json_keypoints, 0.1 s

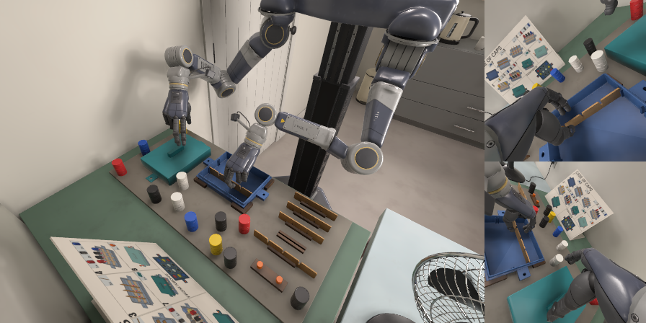R 497 -277 171, 0 -1 -100, 82 58 0, 96, tips 15 -12 123, 23 106 124, 6 106 125, -10 40 66, -21 39 59. L 488 -59 68, 5 0 -100, -100 2 -5, 27, tips 15 -26 125, 24 -68 126, 7 -68 125, -10 -42 61, -21 -39 57. Base. Camera 888 269 656, -57 -43 -70, -62 79 2
{"right": {"points": [497.4, -276.6, 291.0, 449.8, -310.7, 171.3, 544.6, -243.8, 170.7], "thumb": [15.1, -12.3, 123.0], "index": [23.3, 105.5, 124.3], "middle": [6.2, 106.3, 125.3], "ring": [-9.9, 40.1, 66.1], "little": [-21.1, 39.2, 59.4]}, "left": {"points": [481.6, -58.3, 187.6, 464.7, -58.3, 66.6, 511.5, -59.5, 69.1], "thumb": [15.4, -26.2, 124.5], "index": [24.0, -68.2, 125.7], "middle": [7.0, -68.0, 125.0], "ring": [-9.7, -42.0, 60.7], "little": [-21.0, -39.0, 56.6]}, "base": [0.0, 0.0, 0.000]}

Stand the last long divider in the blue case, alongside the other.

{"right": {"points": [497.5, -276.2, 290.9, 449.9, -310.5, 171.2, 544.6, -243.5, 170.6], "thumb": [14.9, -12.0, 123.1], "index": [23.1, 105.6, 124.3], "ring": [-9.9, 39.6, 66.7], "little": [-20.8, 39.3, 59.3]}, "left": {"points": [494.4, -25.3, 201.8, 475.2, -25.6, 80.8, 524.2, -26.6, 83.0], "thumb": [15.5, -24.9, 124.6], "index": [24.0, -69.0, 125.8], "middle": [6.0, -69.3, 125.0], "ring": [-9.8, -42.2, 62.9], "little": [-21.4, -39.6, 58.5]}, "base": [0.1, 0.0, 0.000]}
